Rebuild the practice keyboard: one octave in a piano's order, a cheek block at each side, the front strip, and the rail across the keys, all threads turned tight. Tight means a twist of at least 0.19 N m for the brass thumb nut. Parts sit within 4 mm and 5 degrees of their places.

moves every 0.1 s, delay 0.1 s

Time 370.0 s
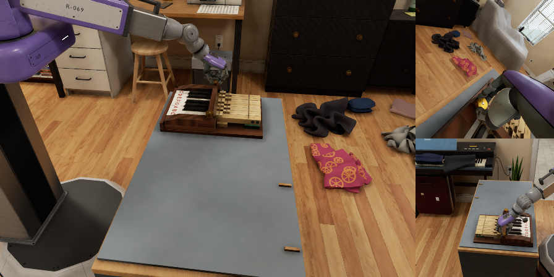C538 R508640525500600501599500513015t514532621i525561623m507563623r492528567l483530559e460581505

R499498499500518500500r500500497l500501499
R500498499500519500500
R500498499500519500500
R499498499500518500500r500501498l501500500
R499498499499518500500
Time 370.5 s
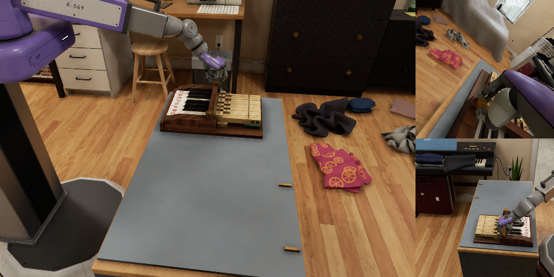C538 R508640525500600501598500480015t515532621i525561623m507563623r492528565l483531557e460581513

R499498499499518500500
R499498499500517500500
R499498499500511500500
Rt508529486i496482494
hold
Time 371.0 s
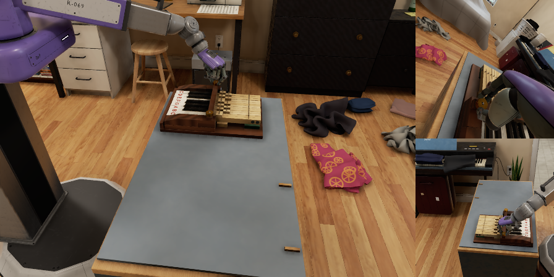C538 R508640525501600500590499456015t513532621i525561623m507563623r492529564l483531556e461581521

hold
Rt505516495i497492498m499491497
R499498498t499500500i500501500m500499500r500499500
R499498498501499501500t500499500m500501500r500499500
R498498497501497501500i500501500r500501500
R499498498500490500500t500500499m500501499r500501500
R499499499500482500500t500499500i499500500
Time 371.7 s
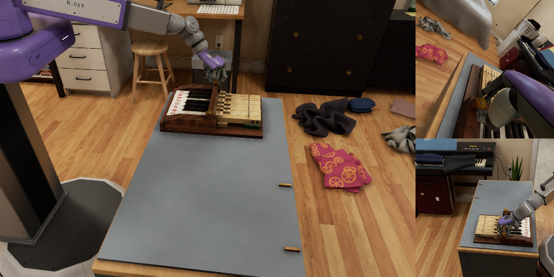C538 R508640524500600501591500458019t513530621i526564623m507565623r493529565l483531557e461581520

R499499500500471500500t500495500i500504500m500505500l500500501
R499499500500462500500t501492500i499509499m500508500r499500503l500499505
R499499499500458500500t502493500i499510499m499507500l499500508
R500499499501459499500i499506500r499501509l500500506
R500498499501466499500i499501500l500502508
